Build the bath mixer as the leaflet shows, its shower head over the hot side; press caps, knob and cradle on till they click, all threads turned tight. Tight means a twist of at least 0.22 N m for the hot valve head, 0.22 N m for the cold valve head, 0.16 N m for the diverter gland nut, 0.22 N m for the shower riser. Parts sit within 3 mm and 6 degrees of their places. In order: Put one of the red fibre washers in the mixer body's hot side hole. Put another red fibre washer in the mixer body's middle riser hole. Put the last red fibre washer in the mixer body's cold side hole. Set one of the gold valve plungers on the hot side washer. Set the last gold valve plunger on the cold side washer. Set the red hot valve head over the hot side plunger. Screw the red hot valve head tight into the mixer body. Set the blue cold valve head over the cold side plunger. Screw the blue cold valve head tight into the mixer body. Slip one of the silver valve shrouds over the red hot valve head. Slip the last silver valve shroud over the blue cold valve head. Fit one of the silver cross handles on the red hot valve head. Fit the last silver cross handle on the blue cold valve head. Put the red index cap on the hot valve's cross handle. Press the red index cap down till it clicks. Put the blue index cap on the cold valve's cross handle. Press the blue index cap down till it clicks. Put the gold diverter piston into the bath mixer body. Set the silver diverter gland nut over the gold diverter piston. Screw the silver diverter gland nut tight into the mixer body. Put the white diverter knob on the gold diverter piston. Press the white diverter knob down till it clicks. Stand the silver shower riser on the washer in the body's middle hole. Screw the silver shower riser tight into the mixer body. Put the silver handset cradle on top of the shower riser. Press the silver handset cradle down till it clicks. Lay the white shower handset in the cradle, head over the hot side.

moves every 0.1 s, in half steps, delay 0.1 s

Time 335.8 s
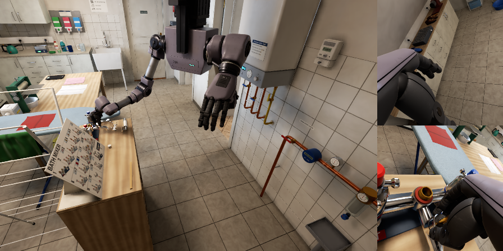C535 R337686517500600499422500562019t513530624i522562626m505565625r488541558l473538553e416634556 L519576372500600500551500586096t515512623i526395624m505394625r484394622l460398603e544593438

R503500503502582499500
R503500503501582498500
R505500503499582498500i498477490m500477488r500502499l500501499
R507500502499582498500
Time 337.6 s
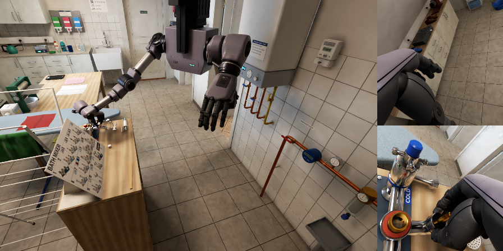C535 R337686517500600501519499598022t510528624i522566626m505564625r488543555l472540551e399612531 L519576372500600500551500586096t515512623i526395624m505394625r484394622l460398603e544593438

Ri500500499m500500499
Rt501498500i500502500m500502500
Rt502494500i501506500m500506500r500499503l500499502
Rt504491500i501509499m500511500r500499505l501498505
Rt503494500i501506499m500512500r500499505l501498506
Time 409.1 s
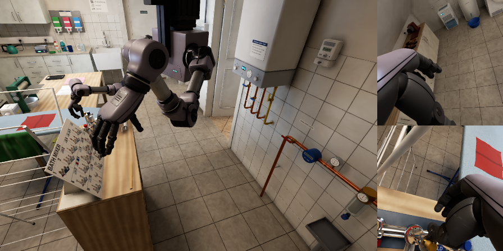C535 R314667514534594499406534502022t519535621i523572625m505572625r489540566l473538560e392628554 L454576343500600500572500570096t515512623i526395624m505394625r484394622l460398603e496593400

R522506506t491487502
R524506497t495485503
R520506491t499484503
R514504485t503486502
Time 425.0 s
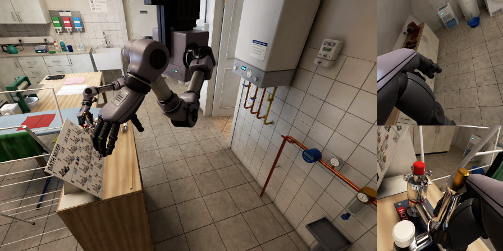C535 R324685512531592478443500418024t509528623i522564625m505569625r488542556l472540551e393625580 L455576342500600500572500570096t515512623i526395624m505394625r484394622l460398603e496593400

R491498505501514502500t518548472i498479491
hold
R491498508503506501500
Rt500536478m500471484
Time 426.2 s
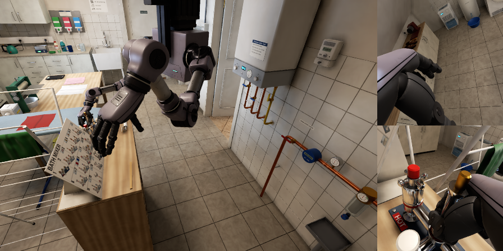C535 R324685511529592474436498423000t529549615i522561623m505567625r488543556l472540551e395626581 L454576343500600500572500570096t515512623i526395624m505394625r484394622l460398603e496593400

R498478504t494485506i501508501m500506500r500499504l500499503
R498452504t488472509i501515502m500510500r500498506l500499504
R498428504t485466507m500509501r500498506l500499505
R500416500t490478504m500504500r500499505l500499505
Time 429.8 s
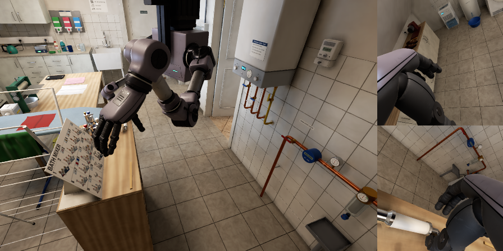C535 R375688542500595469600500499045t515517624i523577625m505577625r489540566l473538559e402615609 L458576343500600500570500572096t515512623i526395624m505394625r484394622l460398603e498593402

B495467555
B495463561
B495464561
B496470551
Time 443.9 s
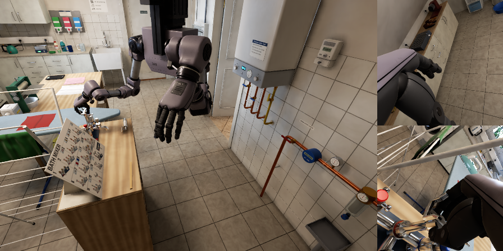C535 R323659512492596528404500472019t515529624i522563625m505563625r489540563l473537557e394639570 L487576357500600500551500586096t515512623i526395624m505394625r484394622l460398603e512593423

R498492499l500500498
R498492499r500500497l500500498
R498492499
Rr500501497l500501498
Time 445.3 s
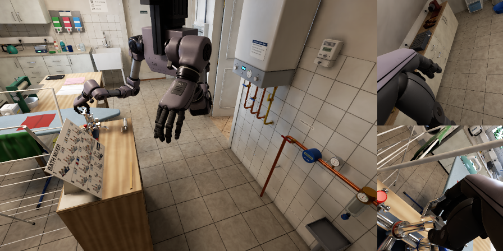C535 R323658512492596528404500472024t515526624i522565625m505565625r489540559l473537554e393639570 L487576357500600500551500586096t515512623i526395624m505394625r484394622l460398603e512593423

R500442500t500496500r500500505l500500504
R500448500r500500505l500500503
R500468500
Ri500501500l500500501
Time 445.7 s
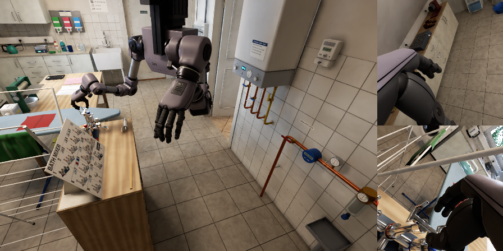C535 R323648512492596527404500472037t515520624i523572625m505573625r489540564l473537558e388637568 L487576357500600500551500586096t515512623i526395624m505394625r484394622l460398603e512593423

hold
hold
B499501500
B494506500
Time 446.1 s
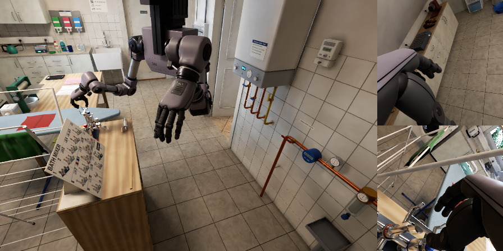C535 R323646512492596528404500472038t515520624i523573625m505573625r489540565l473537559e388637568 L487576357500600500551500586096t515512623i526395624m505394625r484394622l460398603e512593423

B484514499
B471524499
B462532499
B457536500
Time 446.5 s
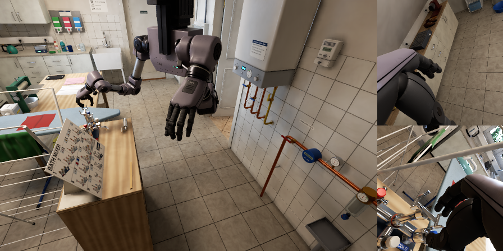C535 R333646516492596528404500472038t515520624i523573625m505573625r489540565l473537559e395637571 L497576361500600500551500586096t515512623i526395624m505394625r484394622l460398603e520593426

B455538499
B458535499
B465529499
B474521500
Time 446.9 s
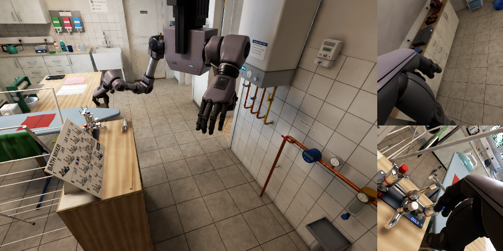C535 R358646525492596528404500472038t515520624i523573625m505573625r489540565l473537559e422637580 L521576369500600500552500586096t515512623i526395624m505394625r484394622l460398603e547593435

B486511500
hold
hold
hold
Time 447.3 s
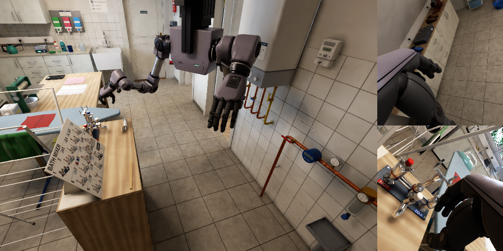C535 R362646526492596528404500472038t515520624i523573625m505573625r489540565l473537559e427637582 L526576371500600500552500586096t515512623i526395624m505394625r484394622l460398603e551593437

hold
hold
R501504502
R507526510494498500500
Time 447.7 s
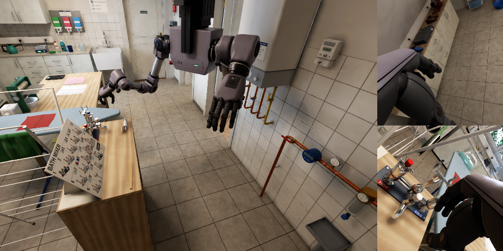C535 R362646526492596528404500472038t515520624i523573625m505573625r489540565l473537559e426637582 L525576371500600500552500586096t515512623i526395624m505394625r484394622l460398603e551593437

R517552522490498501500
R527578536484496502500
R530594541480496502500
R532604547478494502500
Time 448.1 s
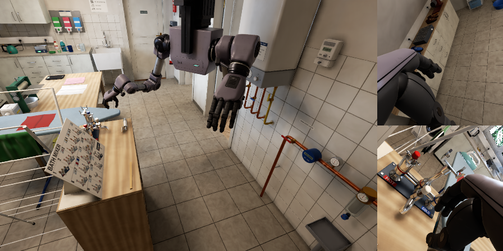C535 R366661532490598517405496470038t515520624i523573625m505573625r489540565l473537559e434635601 L525576371500600500552500586096t515512623i526395624m505394625r484394622l460398603e551593436

R533606545478494502500
R534606546478494502500
R531600543478496502500
R524582535482496501500
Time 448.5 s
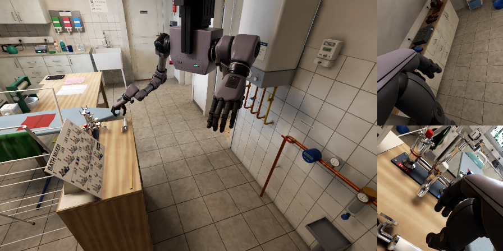C535 R372681540489599504406491468038t515520624i523573625m505573625r489540565l473537559e442631615 L525576371500600500552500586096t515512623i526395624m505394625r484394622l460398603e551593437

R519558524487496499500
R510530512
R504512505498500501500
hold
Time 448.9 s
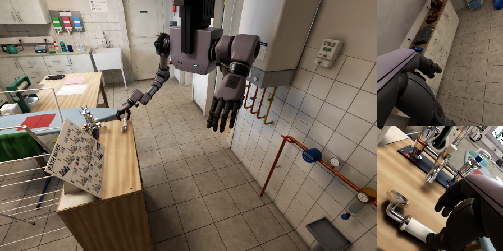C535 R376691544489599496407488467038t515520624i523573625m505573625r489540565l473537559e448628621 L525576371500600500552500586096t515512623i526395624m505394625r484394622l460398603e551593437

hold
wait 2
R498498501
hold
hold
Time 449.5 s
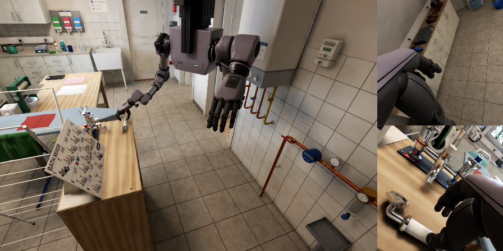C535 R375691544488599496407488467038t515520624i523573625m505573625r489540565l473537559e448628621 L525576371500600500552500586096t515512623i526395624m505394625r484394622l460398603e551593437

R499500498
hold
hold
R502520501
R504538501
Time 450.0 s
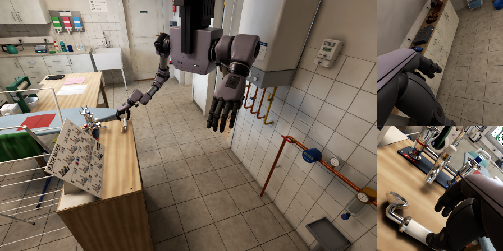C535 R375691544488599496407488467038t515520624i523573625m505573625r489540565l473537559e447628621 L525576371500600500552500586096t515512623i526395624m505394625r484394622l460398603e551593437

R504546501
R502544499
R500538500
R502528499
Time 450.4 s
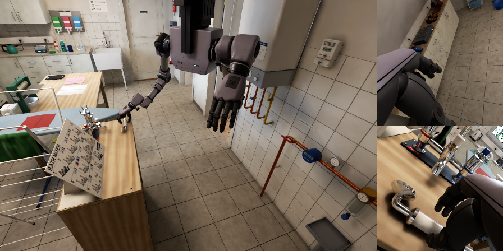C535 R376700544488599496406488467038t515520624i523573625m505573625r489540565l473537559e451631617 L525576371500600500552500586096t515512623i526395624m505394625r484394622l460398603e551593437

R502518501
R500506500
hold
hold
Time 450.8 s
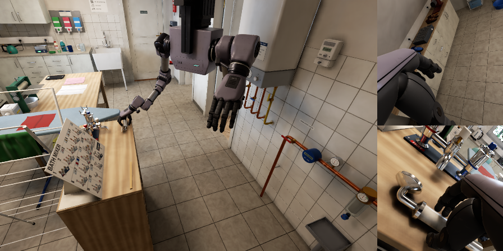C535 R376704544488599496406488467038t515520624i523573625m505573625r489540565l473537559e451632615 L525576371500600500552500586096t515512623i526395624m505394625r484394622l460398603e551593437

Rt500502500i500499500m500498500
Rt500505500i500496500m500495500
Rm500495500
Rt500504500i500496500m500495500
Rt500504500i500496500m500495500
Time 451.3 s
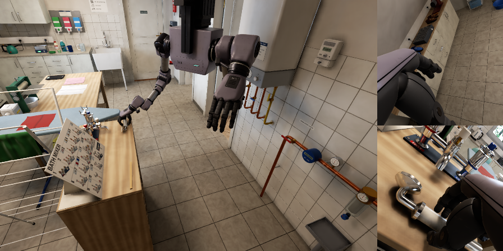C535 R376703544488599496406488467029t515525624i523570625m505569625r489540565l473537559e451632615 L525576371500600500552500586096t515512623i526395624m505394625r484394622l460398603e551593437

Ri500496500m500495500
Rt500504500i500496500m500495500
Rt500504500i500496500m500499500
Rt500499500i500496500
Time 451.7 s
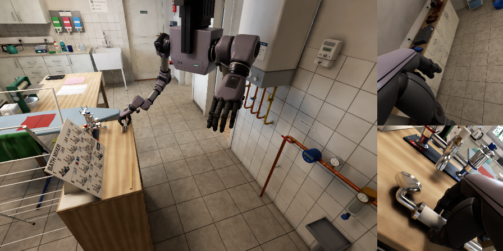C535 R376703544488599496407488467022t515528625i522565625m505565626r489540565l473537559e451632615 L525576371500600500552500586096t515512623i526395624m505394625r484394622l460398603e551593437

Rt500502499i500501500m500498499
Rt501514496i500495498m500491497r500501499l500500499
Rt503528490i499489496m500486494r500500497l500500498
R500498500t504535485i499484494m500482492l500500497
R500480500t504534486r500500497
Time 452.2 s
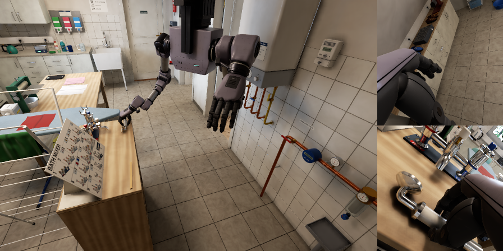C535 R376704544488599496406488467019t515529624i522564625m505563625r489540564l473537558e451632616 L525576371500600500552500586096t515512623i526395624m505394625r484394622l460398603e551593437

R498458499i499484495r500500497l500500498
R485440492501502496500l500500498
R473428485502502493500t503532486r500500497l500500498
R457418473503500489500
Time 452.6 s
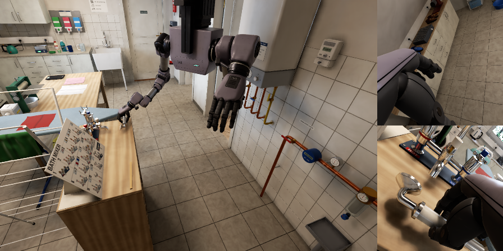C535 R374695543490599497406490468019t515530624i522564625m505563625r489540560l473537555e449630618 L525576371500600500552500586096t515512623i526395624m505394625r484394622l460398603e551593437

R445414466506498484500i499484494r500501497l500501498
R439412461507500481500
R439412461507500481500
R440416463506500484500t504532486r500501499l500501498
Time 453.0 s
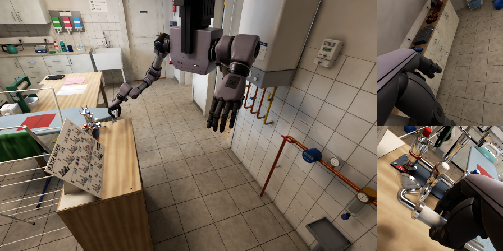C535 R364677536502600500406502467018t515530624i522564625m505563626r488541557l473538553e429625617 L525576371500600500552500586096t515512623i526395624m505394625r484394622l460398603e551593437

R435414460506500484500
R432418459507500481500
R432420459507500479500r500501499l500501499
R430424458507500479500
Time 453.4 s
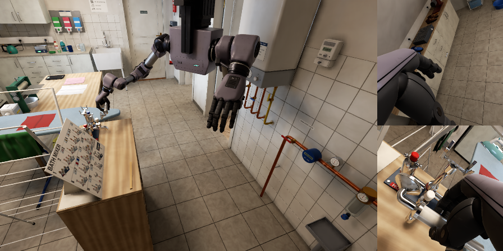C535 R351660528515599505407516467018t515530624i522564625m505563626r488542556l472539551e407617609 L525576371500600500552500586096t515512623i526395624m505394625r484394622l460398603e551593437

R427426454507500479500
R424430453507500479500
R422432452509500479500
R422442451509500479500
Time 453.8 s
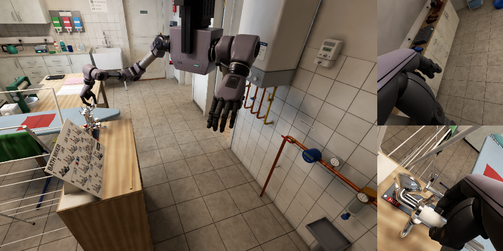C535 R336644519530595510411532469018t515530624i522564625m505563626r488542556l472540551e395615586 L525576371500600500552500586096t515512623i526395624m505394625r484394622l460398603e551593437

R426452450507500479500
R453488466505500488500
R476520482503500495500
R493528496
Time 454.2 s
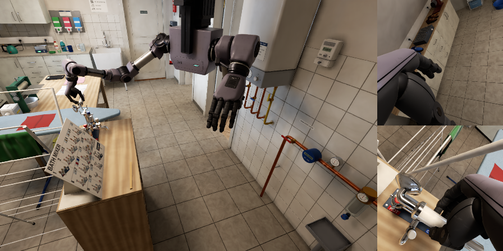C535 R324639511543589514416545470018t515530624i522564625m505564626r488542556l472540551e389607556 L525576371500600500552500586096t515512623i526395624m505394625r484394622l460398603e551593437

R498512499501500502500
hold
hold
hold
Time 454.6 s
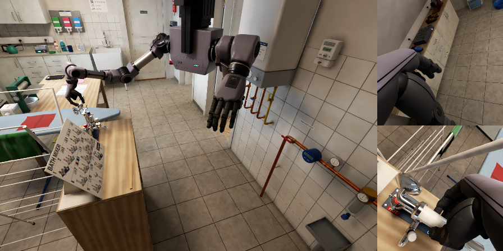C535 R323641511542589514416545470018t515530624i522564625m505564626r488542556l472540551e389607555 L525576371500600500552500586096t515512623i526395624m505394625r484394622l460398603e551593437

hold
R499504502494502502500
R497508505488502503500
R500518506
R501524502
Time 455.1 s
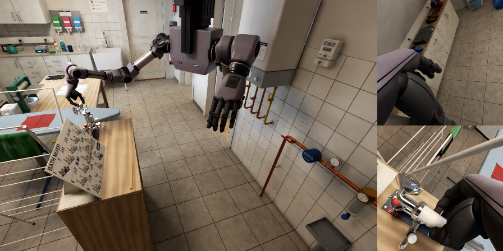C535 R323642511541591510415542469018t515530624i522564625m505564626r488542556l472540551e389609560 L525576371500600500552500586096t515512623i526395624m505394625r484394622l460398603e551593437

R499526498
R498526501
R500524500
R500524500
